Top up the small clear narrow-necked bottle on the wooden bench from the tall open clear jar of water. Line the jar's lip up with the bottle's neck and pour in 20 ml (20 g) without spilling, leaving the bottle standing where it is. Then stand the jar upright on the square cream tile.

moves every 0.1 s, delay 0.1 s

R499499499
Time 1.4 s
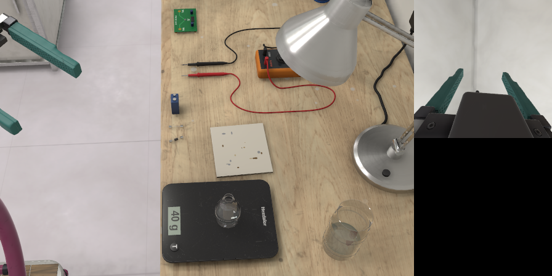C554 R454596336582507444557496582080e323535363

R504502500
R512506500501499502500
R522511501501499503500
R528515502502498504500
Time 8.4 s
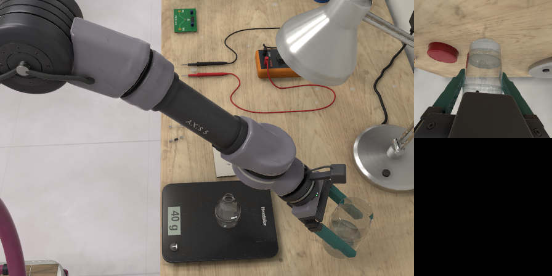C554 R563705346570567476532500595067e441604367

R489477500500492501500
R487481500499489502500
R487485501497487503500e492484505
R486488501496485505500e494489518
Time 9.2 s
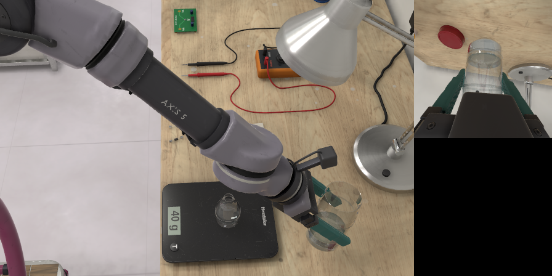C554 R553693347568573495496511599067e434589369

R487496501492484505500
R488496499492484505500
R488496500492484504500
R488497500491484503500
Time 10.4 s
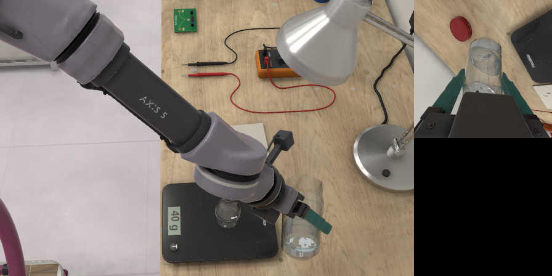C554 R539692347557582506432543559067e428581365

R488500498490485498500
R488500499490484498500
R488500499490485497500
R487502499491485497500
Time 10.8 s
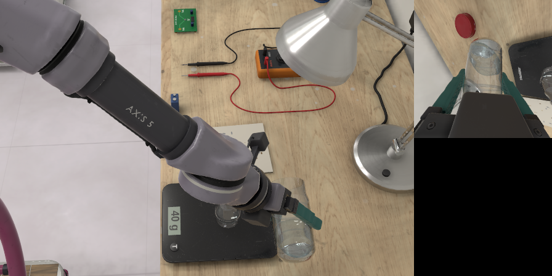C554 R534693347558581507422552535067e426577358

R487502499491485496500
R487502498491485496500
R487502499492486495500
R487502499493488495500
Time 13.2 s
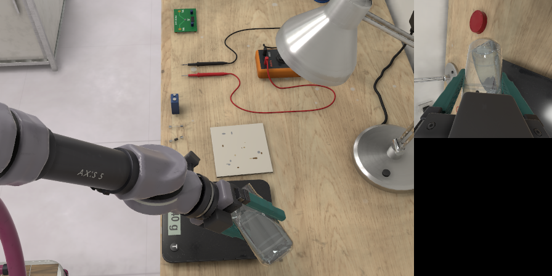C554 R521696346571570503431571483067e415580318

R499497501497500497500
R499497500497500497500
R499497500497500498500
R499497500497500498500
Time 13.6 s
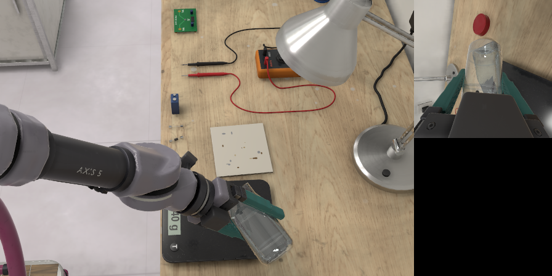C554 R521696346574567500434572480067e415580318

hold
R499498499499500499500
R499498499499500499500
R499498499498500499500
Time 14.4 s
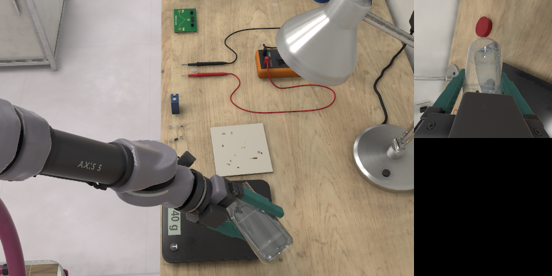C554 R521695346576565497436573476067e416580319

R499498499500500499500
hold
R499499500499500499500
hold
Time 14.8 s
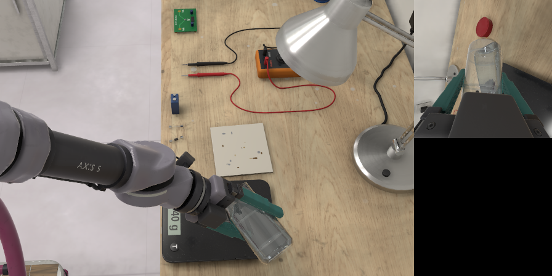C554 R521695346577564496437574476067e416580319

hold
hold
R499498499
hold
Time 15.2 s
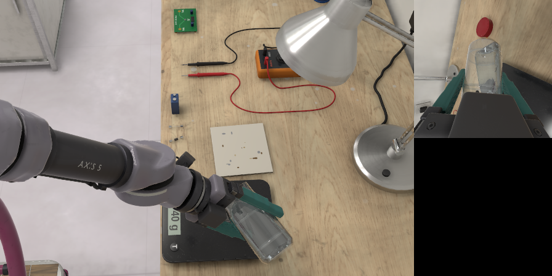C554 R521695346577564496437574476067e416580319

R499498498
hold
hold
hold
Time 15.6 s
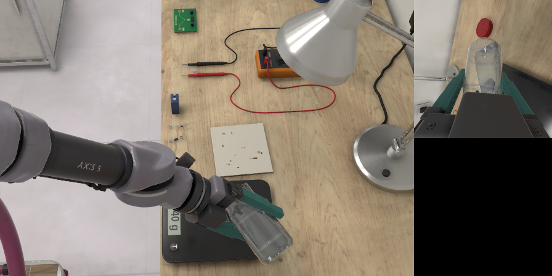C554 R521695346577564496437574476067e416580319

hold
hold
hold
hold
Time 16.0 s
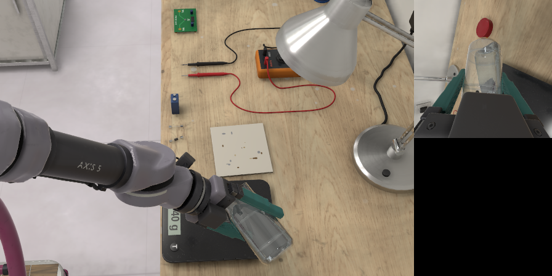C554 R521695346577564496437574476067e416580319

hold
R500498500
hold
hold
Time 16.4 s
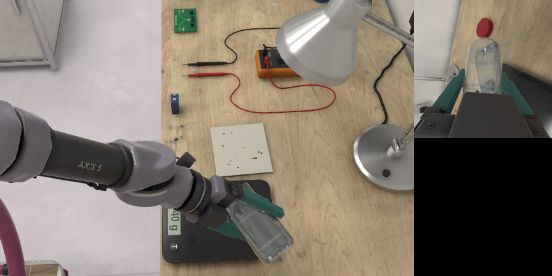C554 R521695346577564496437574476067e416580319

hold
hold
hold
hold
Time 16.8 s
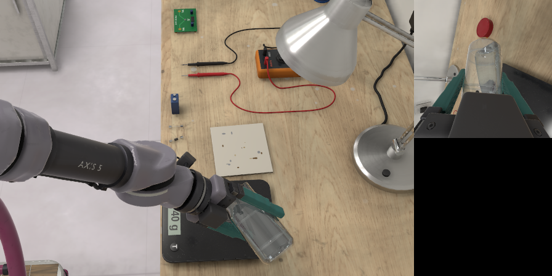C554 R521695346577564496437574476067e416580319

R498499500
R498499500499500500500
R499499500
hold
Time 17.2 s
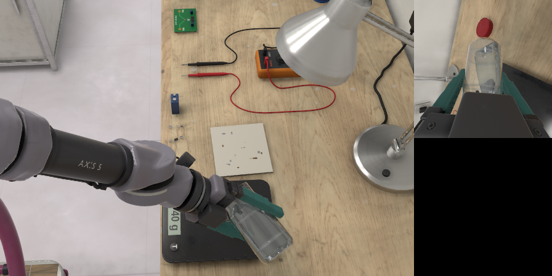C554 R521695346577564496437574475067e416580320

hold
hold
hold
hold
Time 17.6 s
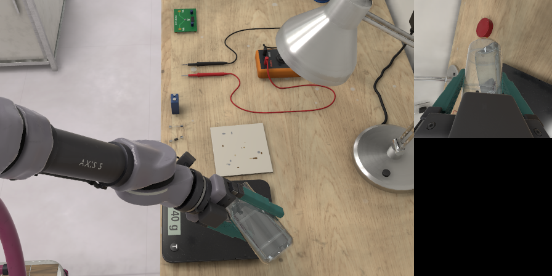C554 R521695346577564495437574475067e416580320

hold
hold
hold
hold
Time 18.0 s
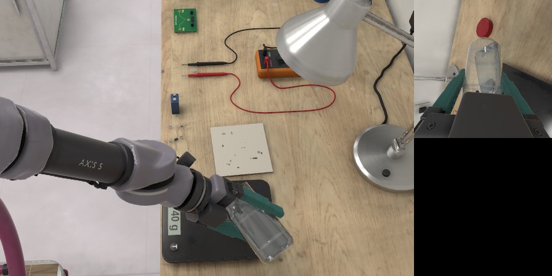C554 R521695346577564495437574475067e416580320

hold
hold
hold
hold
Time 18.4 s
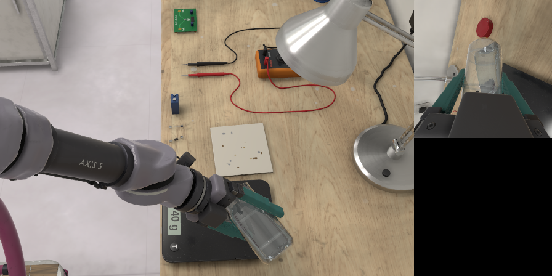C554 R521695346577564495437574475067e416580320

hold
hold
R499498499500500499500
hold
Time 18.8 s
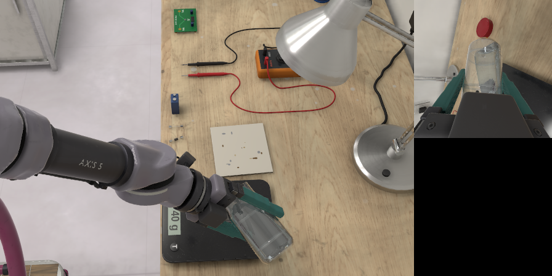C554 R521695346577564495437574475067e416580320

hold
hold
hold
hold
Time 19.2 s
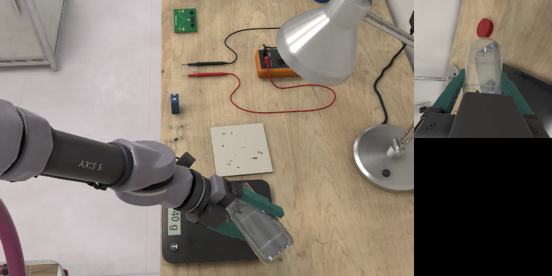C554 R521695346577563495438574475067e416580319

hold
hold
hold
hold
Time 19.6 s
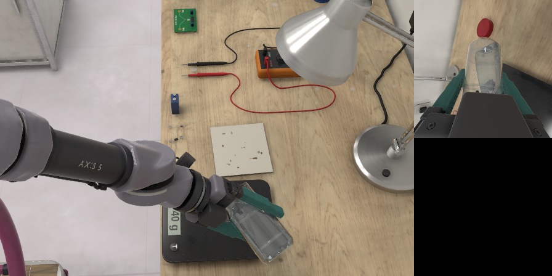C554 R521695346577563495438574475067e416580319

hold
hold
R499498500499500500500
hold
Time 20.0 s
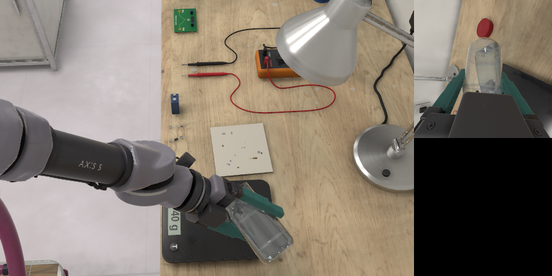C554 R521695346577563495438574475067e416580319

hold
R499499499
hold
hold
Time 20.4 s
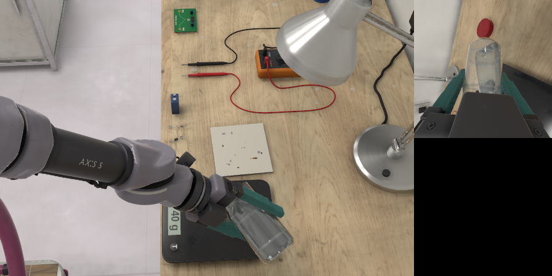C554 R521695346577564495437574474067e416580320

hold
hold
hold
hold
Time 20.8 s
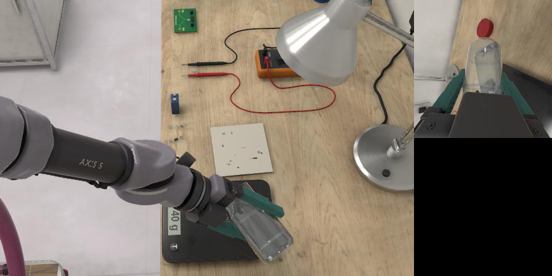C554 R521695346577564495437574474067e416580320

hold
hold
hold
hold
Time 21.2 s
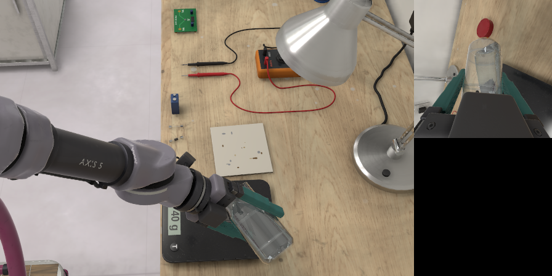C554 R521695346577564495437574474067e416580320

hold
hold
hold
hold
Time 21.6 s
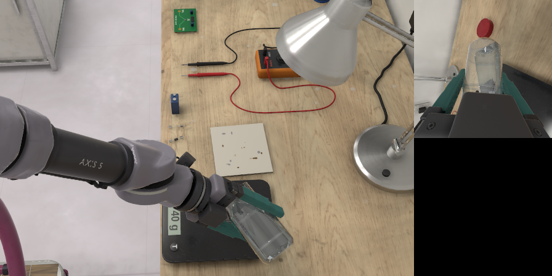C554 R521695346577564495437574474067e416580320

hold
hold
hold
hold
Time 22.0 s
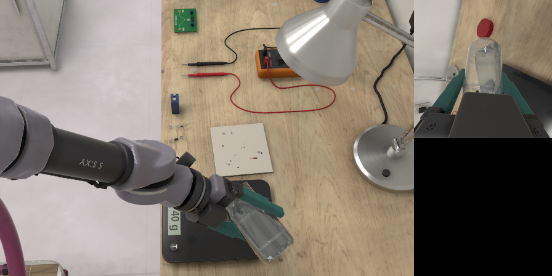C554 R521695346577564495437574474067e416580320

R499497499500500499500
hold
hold
hold
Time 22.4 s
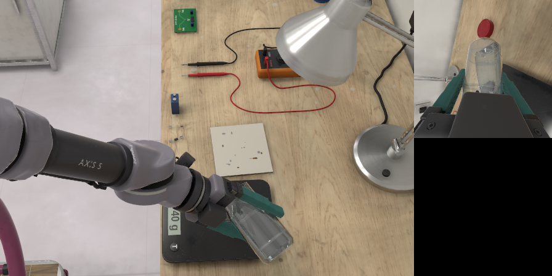C554 R521695346577563495438574474067e416580320

hold
hold
hold
hold
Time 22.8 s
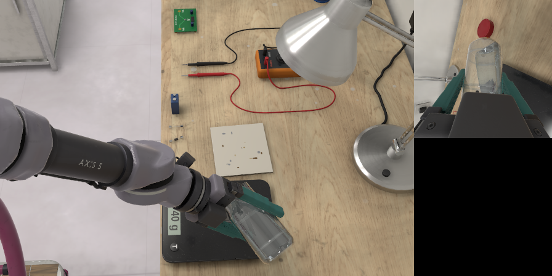C554 R521695346577563495438574474067e416580320

hold
hold
hold
hold
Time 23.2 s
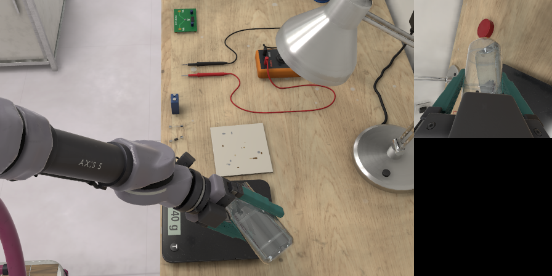C554 R521695346577563495438574474067e416580320

hold
hold
hold
hold
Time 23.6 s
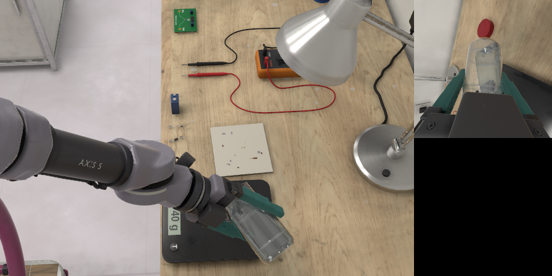C554 R521695346578563495438574474067e416580320

R499498500500500499500
Re500504495
R498498500500500499500
hold
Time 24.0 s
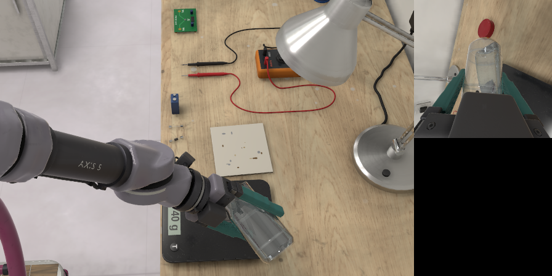C554 R521695346578562495439575474067e416581319

R499499500
hold
hold
hold
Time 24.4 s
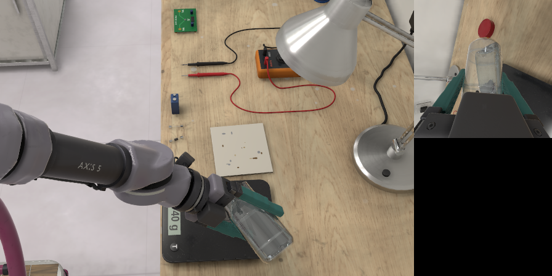C554 R521695346578562495439575474067e416581318

hold
hold
hold
hold
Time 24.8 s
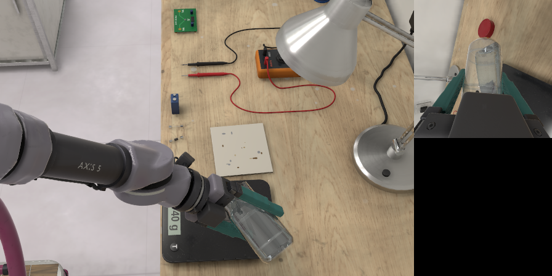C554 R521695346578562495439575474067e416581318

hold
hold
hold
hold
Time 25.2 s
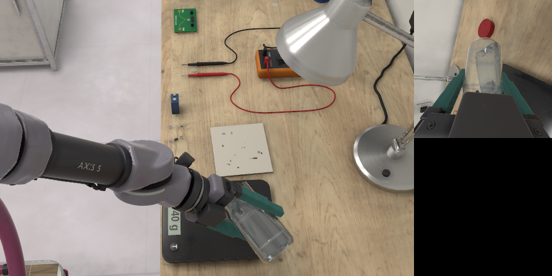C554 R521695346578562495439575474067e416581318

hold
hold
hold
R499498499499500500500
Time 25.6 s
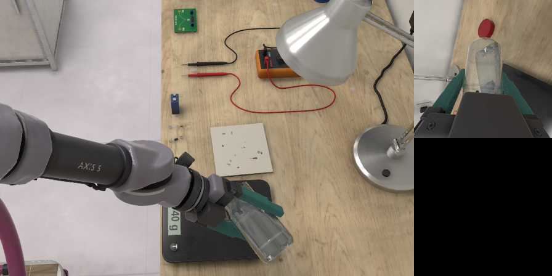C554 R521695346578562495439575474067e416581318

hold
hold
hold
hold
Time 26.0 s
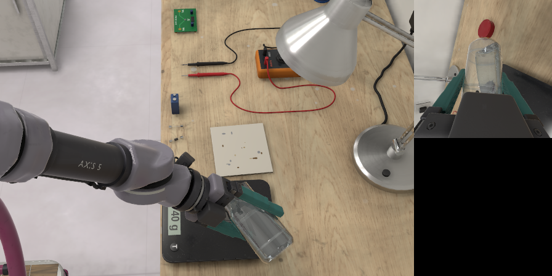C554 R521695346578562494439575474067e416581319

hold
hold
hold
hold
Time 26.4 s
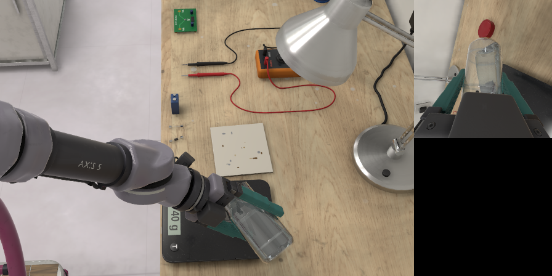C554 R521695346578562494439575474067e416581319

hold
hold
hold
hold
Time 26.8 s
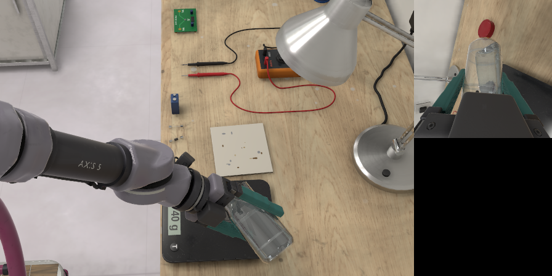C554 R521695346578562494439575474067e416581319

hold
hold
hold
hold
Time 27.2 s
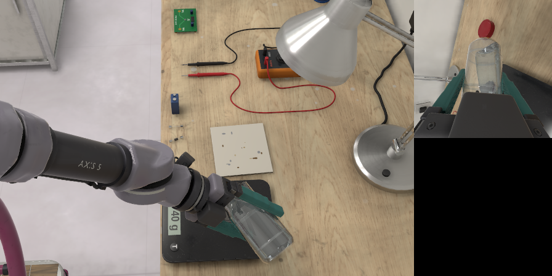C554 R521695346578562494439575474067e416581319

hold
hold
hold
hold
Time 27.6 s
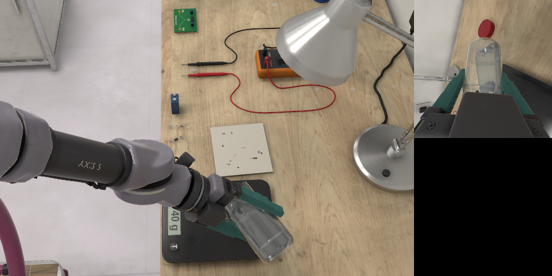C554 R521695346578562494439575474067e416581319

hold
hold
hold
hold
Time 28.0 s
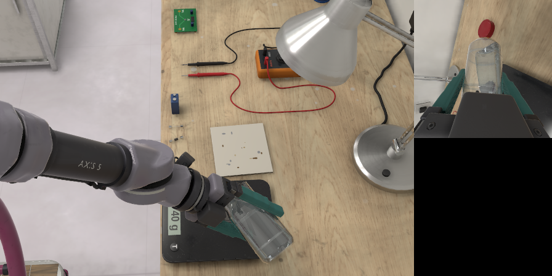C554 R521695346578562494439575474067e416581319

hold
R499499500499500500500
hold
hold
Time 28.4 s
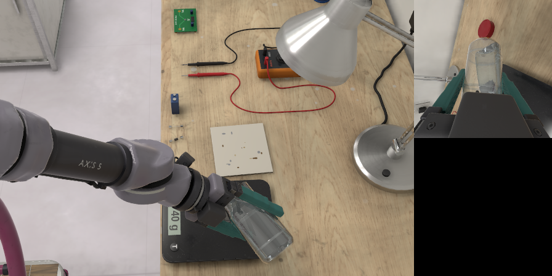C554 R521695346578562494439574473067e416581319

R499498499
hold
hold
hold
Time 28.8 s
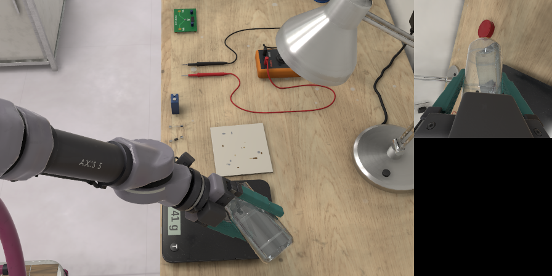C554 R521695346578562494439574473067e416581319

hold
hold
R499497500
hold
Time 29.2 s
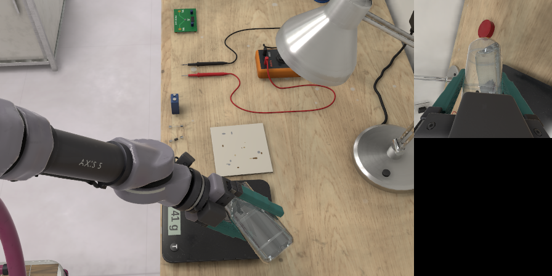C554 R521695346578562494439574473067e416581319

hold
hold
hold
hold
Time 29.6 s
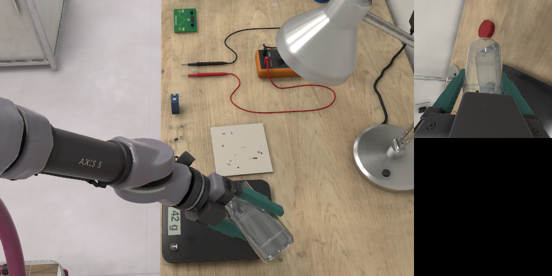C554 R521695346578562494439574473067e416580320

hold
hold
hold
hold
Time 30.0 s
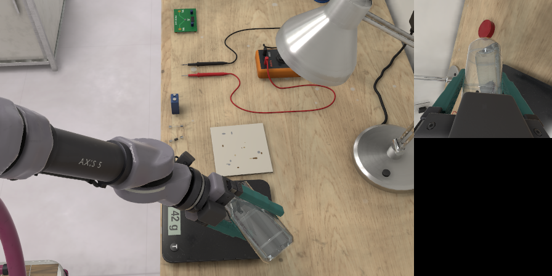C554 R521695346578562494439574473067e416580320

hold
hold
R498498499500500499500
hold
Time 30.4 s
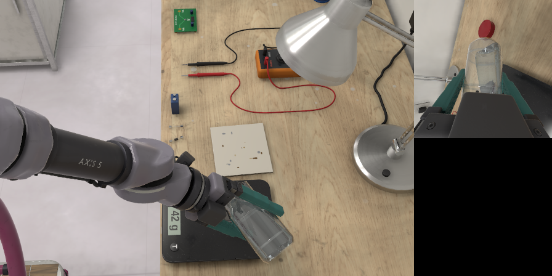C554 R521694346578562494439574473067e416580320

hold
hold
hold
hold
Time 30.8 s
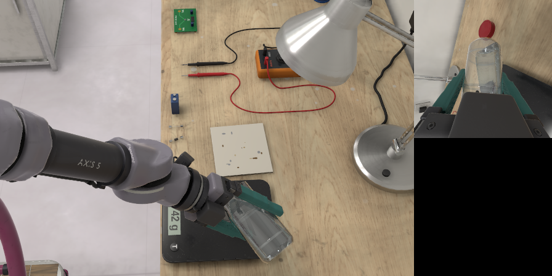C554 R521694346579562494439575473067e416581319

hold
hold
hold
hold
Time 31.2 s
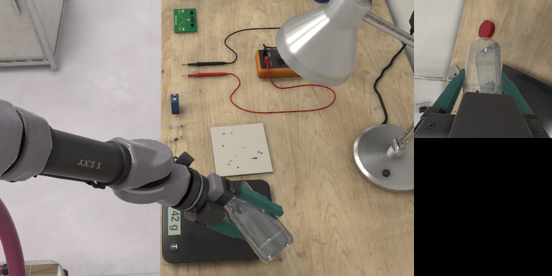C554 R521694346578562494439575473067e416581319

hold
hold
hold
hold
